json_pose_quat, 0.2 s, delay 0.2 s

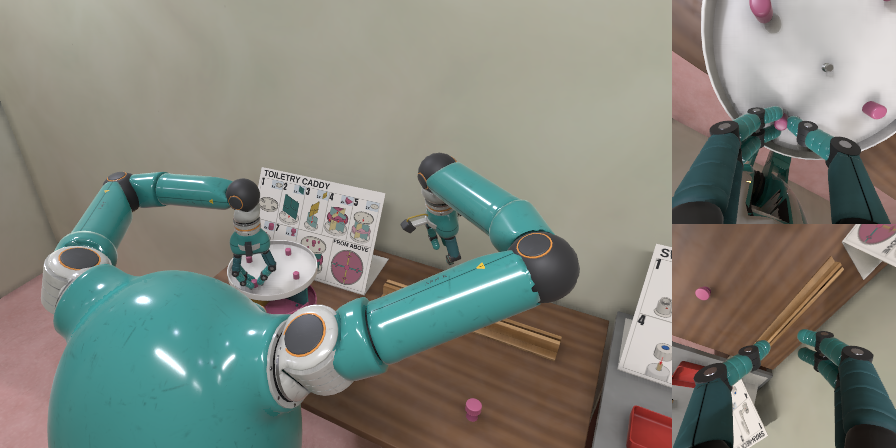R 470 -326 1100, 33 -6 -94, 76 60 23, 30, tips 0 -24 146, 12 23 147, -12 23 147. L 365 96 977, 0 0 -100, 46 -89 0, 4, tips 0 11 144, 12 -9 145, -12 -10 146. Base. Camera -431 -471 1753, 77 34 -55, 39 -92 -3
{"right": {"position": [0.470, -0.326, 1.100], "rotation": [0.162, 0.443, 0.881, 0.046], "gripper": 0.030, "thumb": [0.000, -0.024, 0.146], "index": [0.012, 0.023, 0.147], "middle": [-0.012, 0.023, 0.147]}, "left": {"position": [0.365, 0.096, 0.977], "rotation": [0.002, -0.972, -0.234, -0.001], "gripper": 0.004, "thumb": [0.000, 0.011, 0.144], "index": [0.012, -0.009, 0.145], "middle": [-0.012, -0.010, 0.146]}, "base": [0.000, 0.000, 0.000]}

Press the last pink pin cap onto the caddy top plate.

{"right": {"thumb": [0.000, -0.025, 0.146]}, "left": {"position": [0.365, 0.097, 0.977], "gripper": 0.013, "thumb": [0.000, 0.016, 0.145], "index": [0.012, -0.014, 0.146], "middle": [-0.012, -0.015, 0.146]}}
